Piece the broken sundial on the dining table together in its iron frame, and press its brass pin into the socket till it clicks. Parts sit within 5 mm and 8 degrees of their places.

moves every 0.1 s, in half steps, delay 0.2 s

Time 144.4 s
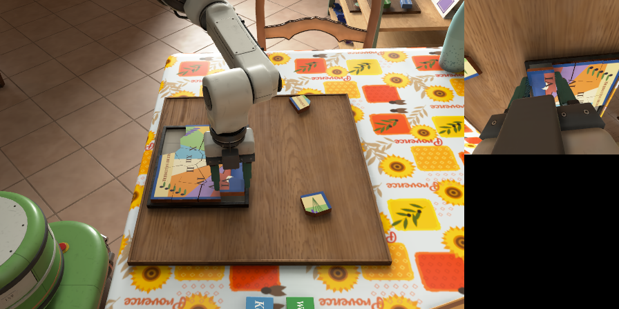C543 R492679422500600500400500493052e469603500

R500498500
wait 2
R500502500
R500506500
R500510500
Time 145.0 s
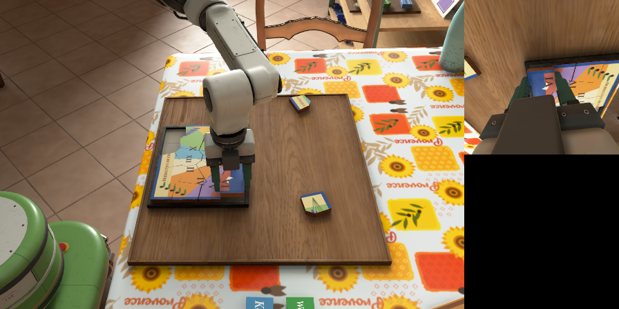C543 R492679422500600500400500493052e469603500

R500512500
R500512500
R500510500
R500506500
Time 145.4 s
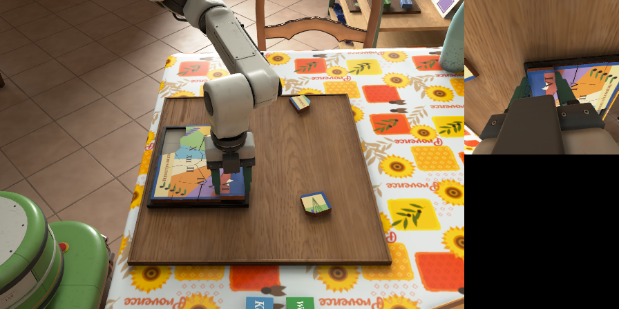C543 R492682422500600500400500493052e469604500

hold
hold
R500500500500500500512
hold
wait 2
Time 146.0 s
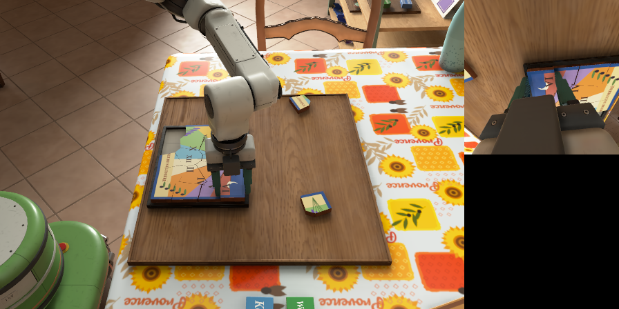C543 R492683422500600500400500493052e468605499

hold
R498500500
R504494499
R515484497
